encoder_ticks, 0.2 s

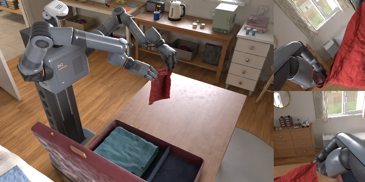R joints 144 32 -120 91 -105 30 -39, 597 165 391, 34 64 -69, 94 -28 20, 0, tips 15 43 122, 24 50 125, 6 49 126, -13 48 121. L joints 49 112 -48 126 71 -27 44, 594 338 343, 36 -7 -93, -91 18 -37, 0, tips 14 -38 124, 24 -50 125, 6 -51 125, -13 -47 121. Torso joints 608. Base. Camera 1116 -671 1054, -48 62 -62, 80 60 -2
3690,2407,678,3087,856,2395,1605,0,15,43,122,24,50,125,6,49,126,-13,48,121,2603,3328,1500,3478,2851,1736,2550,0,14,-38,124,24,-50,125,6,-51,125,-13,-47,121,608,0,0,2048

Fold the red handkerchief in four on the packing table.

3690,2409,678,3088,854,2395,1607,0,21,74,106,22,29,114,6,37,119,-12,49,121,2603,3328,1500,3478,2850,1736,2550,0,21,-73,107,22,-29,115,6,-39,120,-12,-47,121,608,0,0,2048
